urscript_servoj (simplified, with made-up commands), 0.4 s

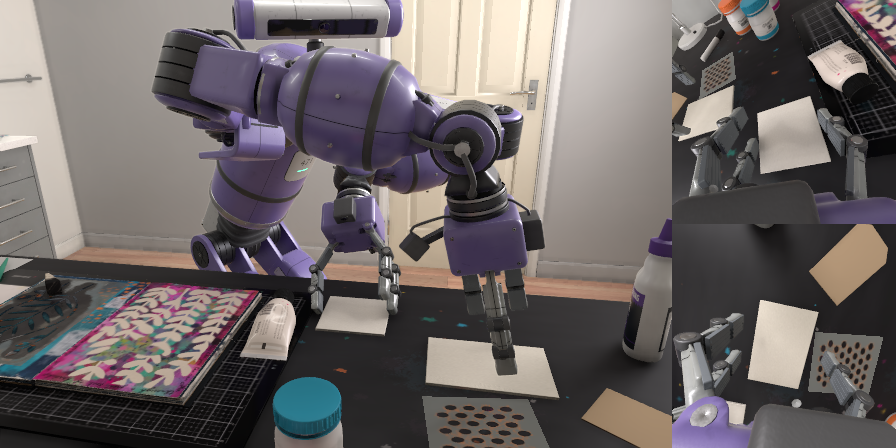R joints -50 137 75 76 114 -64 -6, 691 -306 52, 18 16 -97, 46 -89 -6, 115. L joints 115 24 -84 116 -152 65 -116, 467 -313 27, 47 -65 -60, -87 -45 -20, 97. Torso joints 332. Camera 869 -824 381, -61 72 -34, 77 64 -2
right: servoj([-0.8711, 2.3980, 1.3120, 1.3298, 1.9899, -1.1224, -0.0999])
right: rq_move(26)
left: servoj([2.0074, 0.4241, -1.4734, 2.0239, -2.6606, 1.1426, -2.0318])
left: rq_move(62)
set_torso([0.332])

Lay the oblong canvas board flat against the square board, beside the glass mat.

right: servoj([-0.8809, 2.4251, 1.3078, 1.3146, 1.9882, -1.0980, -0.0908])
left: servoj([2.0078, 0.4236, -1.4756, 2.0233, -2.6620, 1.1437, -2.0336])
left: rq_move(70)
